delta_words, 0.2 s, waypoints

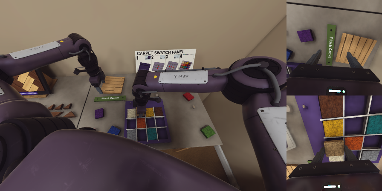R -18 548 274, -7 100 6, 7 7 -100, 64. L -277 494 421, 0 100 0, -7 0 100, 85. Base. Head 22 55. Camera 1436, 0 82 58, 100 0 0

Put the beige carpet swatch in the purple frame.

R down 3 tipaway 0 close 12 L right 0 B500500500
